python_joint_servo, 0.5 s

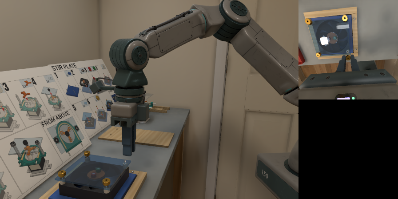R joints 35 44 61 91 -40 69 -125, 599 38 95, 0 1 -100, -35 -94 -1, 15. Torso joints 405. Base. Camera 609 585 341, -10 -97 -22, -100 10 2
arm.servo_j([0.615, 0.772, 1.069, 1.595, -0.706, 1.204, -2.184])
arm.gripper.move(0.015)
torso.move(0.405)
base.move(0.000, 0.000, 0.000)

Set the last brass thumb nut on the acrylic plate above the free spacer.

arm.servo_j([0.594, 0.795, 1.046, 1.580, -0.725, 1.198, -2.182])
arm.gripper.move(0.000)
